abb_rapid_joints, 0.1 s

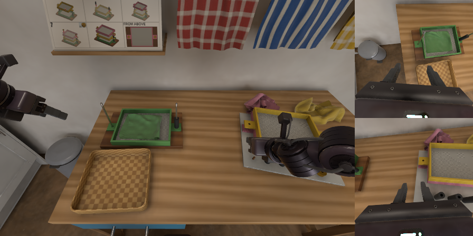R joints 85 88 -96 141 -49 -43 -52, 453 -279 133, 71 -4 -71, -4 -100 1, 35. L joints 134 88 -110 113 -84 9 -74, 466 384 254, 42 -17 -89, -23 -97 8, 69. Torso joints 685. Base. Head 0 47. Camera 133 0 596, 68 0 -73, 0 -100 0
T_ROB_R: MoveAbsJ [85.0,88.4,-96.4,140.7,-48.6,-42.9,-52.4], vmax, fine, tool0;
T_ROB_R: g_MoveTo 35.0;
T_ROB_L: MoveAbsJ [134.0,88.1,-110.1,113.4,-84.3,8.9,-74.4], vmax, fine, tool0;
T_ROB_L: g_MoveTo 68.8;
Set_torso [685.1];
Set_base [0.0,0.0,0.0];
Set_head [0.0,47.0];

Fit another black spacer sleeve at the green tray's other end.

T_ROB_R: MoveAbsJ [82.4,96.4,-97.1,141.6,-44.0,-43.5,-55.1], vmax, fine, tool0;
Set_base [0.0,-0.1,0.0];
